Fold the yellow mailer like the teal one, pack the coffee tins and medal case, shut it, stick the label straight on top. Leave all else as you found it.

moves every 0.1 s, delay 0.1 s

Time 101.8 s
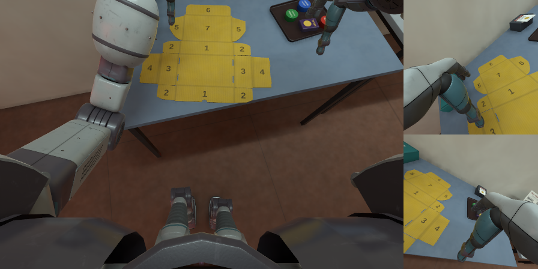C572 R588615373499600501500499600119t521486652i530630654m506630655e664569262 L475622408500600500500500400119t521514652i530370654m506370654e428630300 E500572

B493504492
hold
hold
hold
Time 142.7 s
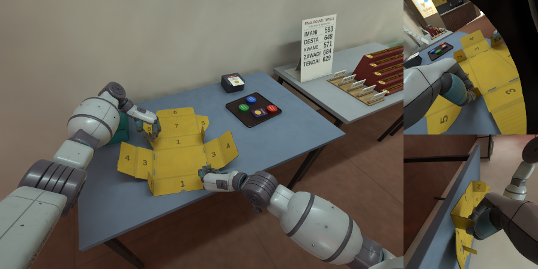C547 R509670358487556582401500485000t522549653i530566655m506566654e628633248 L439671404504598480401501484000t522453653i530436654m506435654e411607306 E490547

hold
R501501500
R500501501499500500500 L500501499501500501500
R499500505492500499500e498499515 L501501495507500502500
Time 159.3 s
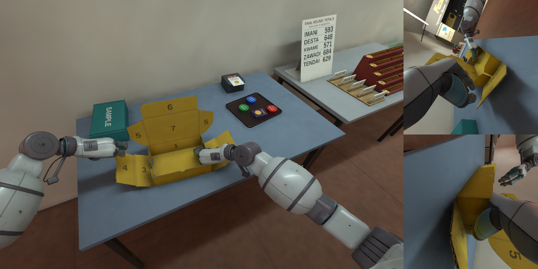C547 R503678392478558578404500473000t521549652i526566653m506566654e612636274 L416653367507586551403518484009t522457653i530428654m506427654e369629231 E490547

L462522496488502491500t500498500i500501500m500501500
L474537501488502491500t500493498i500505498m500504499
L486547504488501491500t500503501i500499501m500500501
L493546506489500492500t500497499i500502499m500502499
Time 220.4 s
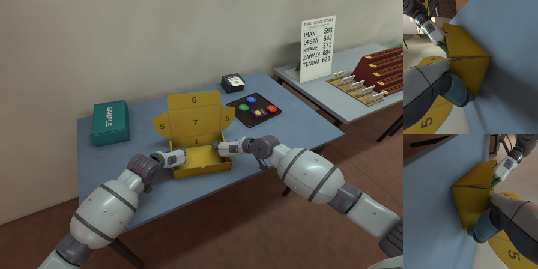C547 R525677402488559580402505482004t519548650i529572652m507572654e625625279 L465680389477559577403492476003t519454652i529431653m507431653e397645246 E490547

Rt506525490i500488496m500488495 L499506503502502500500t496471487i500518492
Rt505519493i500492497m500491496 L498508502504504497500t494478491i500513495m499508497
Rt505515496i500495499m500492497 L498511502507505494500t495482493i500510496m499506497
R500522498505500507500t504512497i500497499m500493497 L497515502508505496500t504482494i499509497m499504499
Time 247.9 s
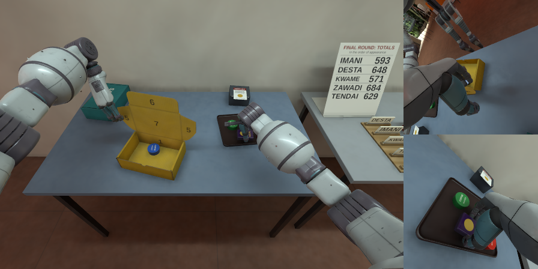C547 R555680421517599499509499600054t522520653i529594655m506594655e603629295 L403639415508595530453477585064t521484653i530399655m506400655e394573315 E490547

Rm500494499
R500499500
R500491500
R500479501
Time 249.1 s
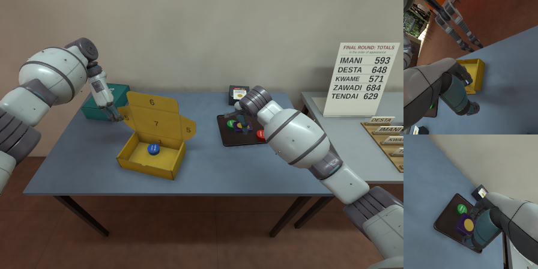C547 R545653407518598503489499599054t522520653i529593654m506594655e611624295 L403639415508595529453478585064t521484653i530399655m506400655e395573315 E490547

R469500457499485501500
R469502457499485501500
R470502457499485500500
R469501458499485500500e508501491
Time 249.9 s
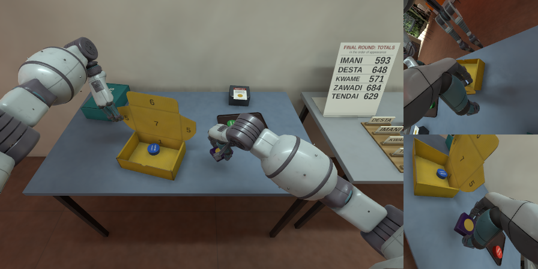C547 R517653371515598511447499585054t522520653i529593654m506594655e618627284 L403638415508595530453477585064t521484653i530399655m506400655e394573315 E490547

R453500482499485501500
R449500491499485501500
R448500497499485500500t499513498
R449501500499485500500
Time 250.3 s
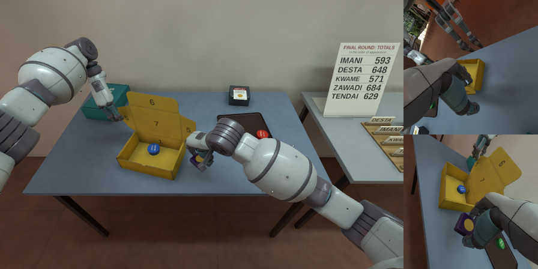C547 R496653364512598513429500570054t522520653i529593654m506594655e609630288 L403638415508595530453477585064t521484653i530399655m506400655e394573315 E490547

R449500504499485501500
R450500508500485501500
R451501511500485501500
R451501513500485501500
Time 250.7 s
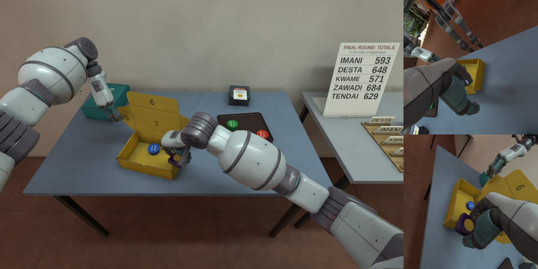C547 R474653366510598515415500552053t521520653i529593654m506594655e593631299 L403638415508595530453477585064t521484653i530399655m506400655e394573315 E490547

R451500515500485501500
R451501515500486501500
R452502515500488500500
R453505515500490501500
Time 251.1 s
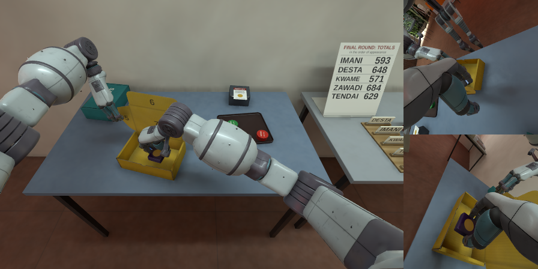C547 R452654373506598517405500532053t521520653i529593654m506594655e576628310 L403639415508595530453477585064t521484653i530399655m506400655e394573315 E490547

R460517512
R470531509
R484543505
R495547502501500500500
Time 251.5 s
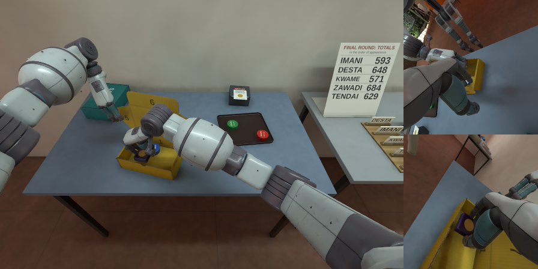C547 R436663377505599516403500526053t521520653i529593654m506594655e560627314 L404639415508595530453477585064t521484653i530399655m506400655e395573315 E490547

R501538500
R502524499
R501514500e503502497
R501509500
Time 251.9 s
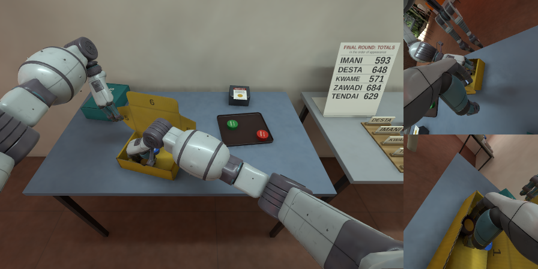C547 R436678378505598517403500526053t521520653i529593654m506594655e558631310 L403638415508595530453477585064t521484653i530399655m506400655e394573315 E490547

R501504503
R502502506
R502501505
hold
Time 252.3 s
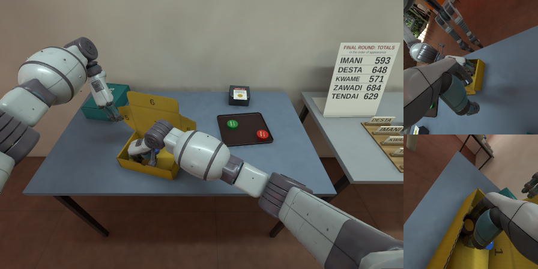C547 R436679379505598517403500526054t521520653i530593654m506594655e558631311 L403638415508595530453477585064t521484653i530399655m506400655e394573315 E490547

hold
R501501501500500500500
hold
Rt501509499i500495499m500496499
Rt500503500i500498500m500499500
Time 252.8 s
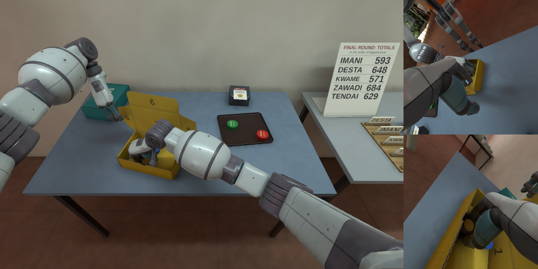C547 R436679380504598517403499526054t521520653i530593654m506594655e558631311 L403639415508595530453477585064t521484653i530399655m506400655e394573315 E490547

Rt500499500i500501500m500501500
hold
Ri500501500m500501500
Rt500499500i500502500m500501500
R499498500i500503500m500502500
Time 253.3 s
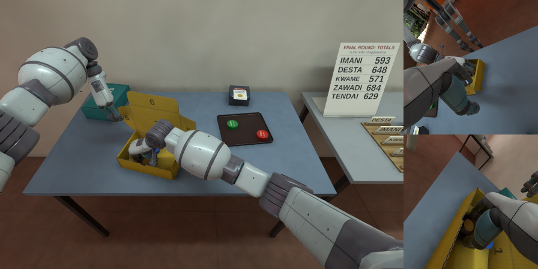C547 R436679380504598517403499526057t521518653i530594654m506595655e559631311 L403639415508595530453477585064t521484653i530399655m506400655e394573315 E490547

R499481500
R499462501m500501500
R500450501m500501500
R504451499t500499500i500502500m500502500
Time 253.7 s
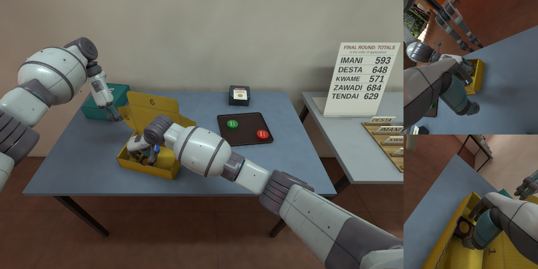C547 R436671380504598518403500526060t521517653i530597654m506597655e559629313 L403638415508595530453477585064t521484653i530399655m506400655e394573315 E490547

R517458497500501500500t500496500i500505500m500506500
R532469494t500493500i500509500m500508500
R544483491499502500500t500490500i500510500m500510500
R551494491499503500500
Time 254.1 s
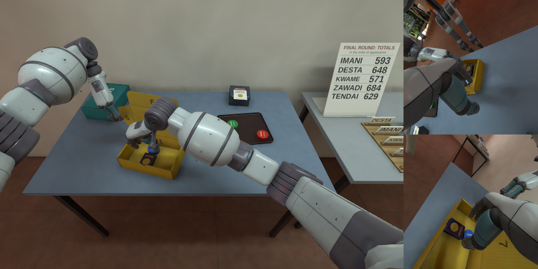C547 R444653378504598518404499526068t521514653i530602654m505602655e566625316 L404639415508595530453478585064t521484653i530399655m506400655e395573315 E490547

R553501489499503500500i500504500
R552501489
R552501490499502499500
R552501490499503499500
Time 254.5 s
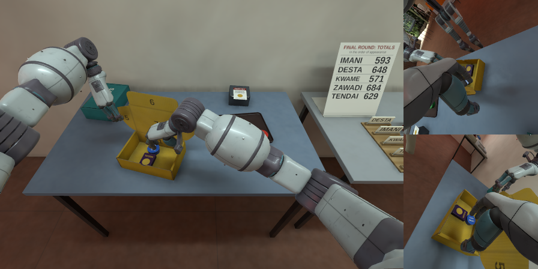C547 R466651373504598518405499530082t521507653i530609654m505609655e587626309 L403639415508595530453477585064t521484653i530399655m506400655e394573315 E490547

R552501490499503500500
R553501490499503500500
R553501491500503499500
R552501492500502499500
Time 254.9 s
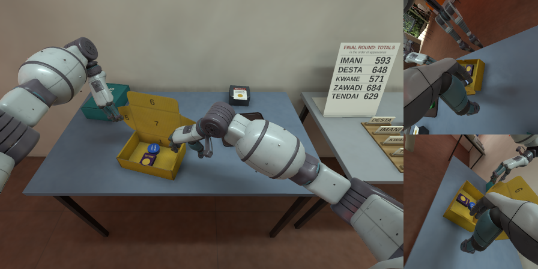C547 R489651369505598517406499534082t521506653i530609654m505609655e608623300 L403639415508595530453477585064t521484653i530399655m506400655e394573315 E490547

R551501497499502500500
R550500506499503500500
R543500521499503499500
R535501535499503499500
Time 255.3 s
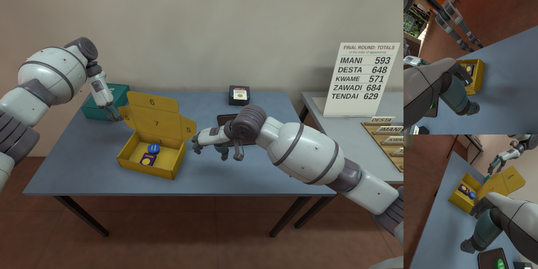C547 R511651368506598517407499538082t521506653i530609654m505609655e626615290 L403638415508595530453477585064t521484653i530399655m506400655e394573315 E490547

R528501544500503500500
R523500548500502500500
R522500548500502500500
R523499548500503500500
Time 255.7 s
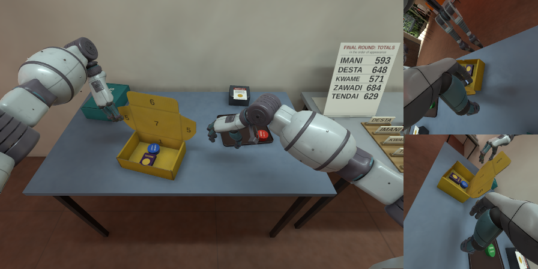C547 R524652386507599516409500541082t521506653i530609654m505609655e628611293 L403639415508595530453477585064t521484653i530399655m506400655e394573315 E490547

R523500547501503499500
R523500547501503499500
R522501547501503500500
R522503547501503500500
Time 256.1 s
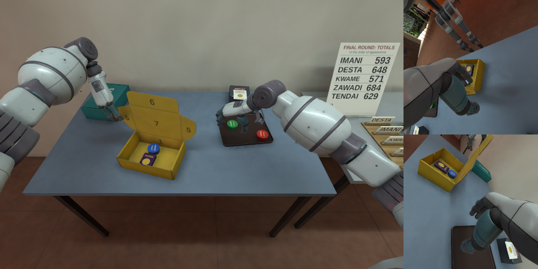C547 R535651407508599515411500545082t521506653i530609654m505609655e624608301 L403638415508595530453477585064t521484653i530399655m506400655e394573315 E490547

R522507546501503499500
R522510546500503499500
R522512546
R520512542501502500500
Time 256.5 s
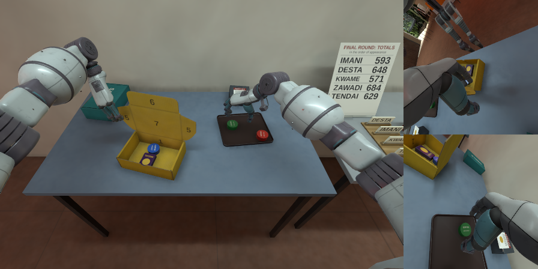C547 R545654427508599514413500549082t521506653i530609654m505609655e616606310 L403639415508595530453477585064t521484653i530399655m506400655e394573315 E490547

R512509526
R504503508
hold
hold
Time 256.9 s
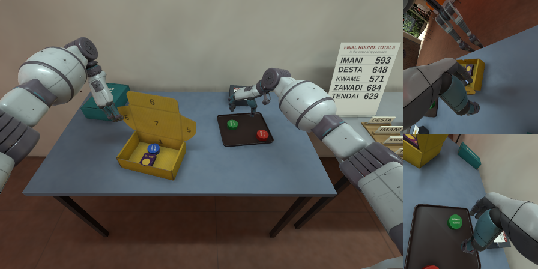C547 R550658439508599514413499550082t521506653i530609654m505609655e609605315 L403639414508595530453477585064t521484653i530399655m506400655e394573314 E490547

hold
hold
R499501501
R498500501
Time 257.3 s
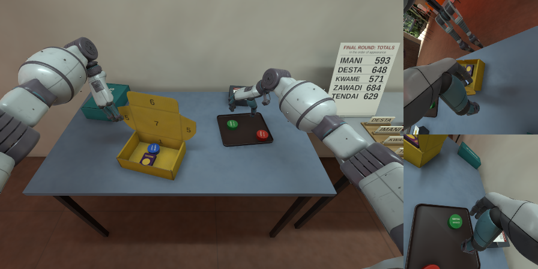C547 R550657439508599515413500550082t521506653i530609654m505609655e609605316 L403639415508595530453477585064t521484653i530399655m506400655e394573315 E490547

hold
hold
hold
hold
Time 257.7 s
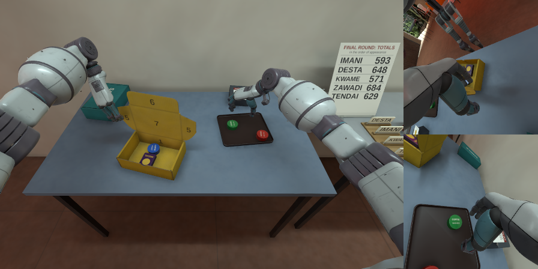C547 R550657439508598515413500550082t521506653i530609654m505609655e609605316 L403639415508595530453477585064t521484653i530399655m506400655e394573315 E490547

R490512499
R480524498
R475531497
R477529498
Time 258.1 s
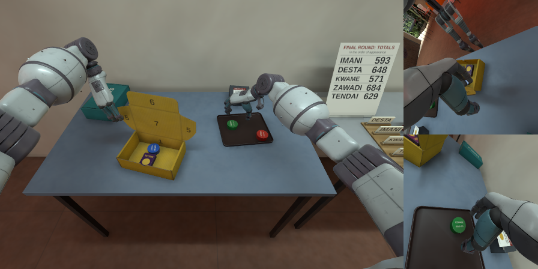C547 R545663439508599515413499550082t521506653i530609654m505609655e606607316 L403639415508595530453477585064t521484653i530399655m506400655e394573315 E490547

R485528499e488507500
R496528500
R501522500
R501516499
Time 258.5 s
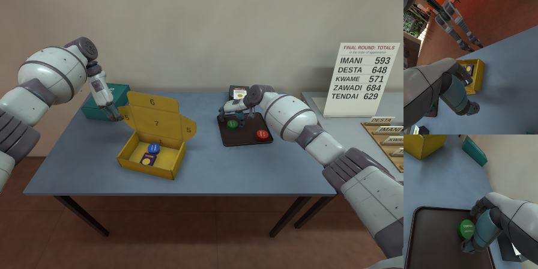C547 R539675439508599515413500550082t521506653i530609654m505609655e600611316 L403639415508595530453477585064t521484653i530399655m506400655e395573315 E490547

R501508500
hold
hold
Rt500502500i500498500m500498500
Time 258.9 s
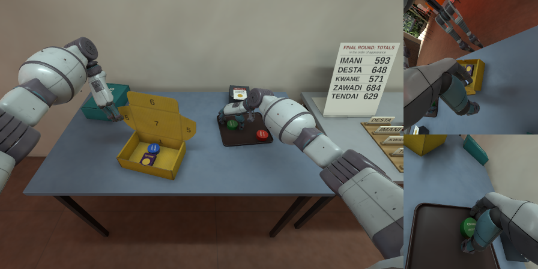C547 R539679439508599515413499550082t521506653i530609654m505609655e599612316 L403639415508595530453477585064t521484653i530399655m506400655e395573315 E490547

Rt500505500i500494500m500495500
Rt500509500i500491500m500491500
R500501500500500499500t500511500i500488500m500489500
Rt500511500i501487501m500489500
Rt500510500i501488501m500489500
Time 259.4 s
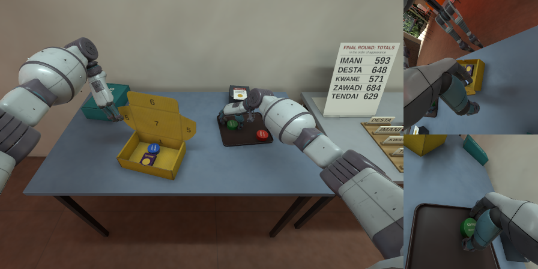C547 R539679439508598515414499550067t521514653i529602654m505601655e599613316 L403639415508595530453477585064t521484653i530399655m506400655e395573315 E490547

Rt500509500i501488500m500489500
R501502500t500504500i500493500m500494500
Rt500502499i500497499m500500499
Rt501507499i500495499m501499499
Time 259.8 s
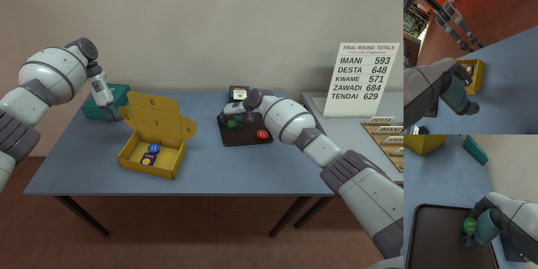C547 R539679439508598516414499550052t521520654i530593655m505591655e599612316 L403639415508595530453477585064t521484653i530399655m506400655e395573315 E490547

Rt501512498i500493498m501498498
Rt501511499
Rt500512499i500490499m500494499
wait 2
R501492500
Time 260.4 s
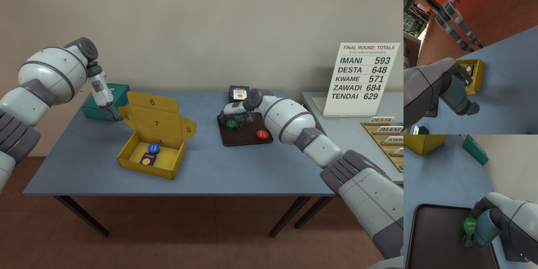C547 R539679439508598516414499550051t522521653i530593655m506592655e599612316 L403639415508595530453477585064t521484653i530399655m506400655e395573315 E490547

R501481500
R500463501
R499453498
R497453490500499500500
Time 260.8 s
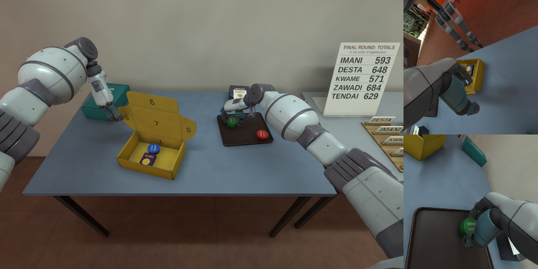C547 R539671438509598516414500550051t521520654i530592655m506591655e602610316 L403638415508595530453477585064t521484653i530399655m506400655e394573315 E490547

R493460480499498500500
R488475467499497500500
R485489457500497501500
R484498451499497501500e525506477
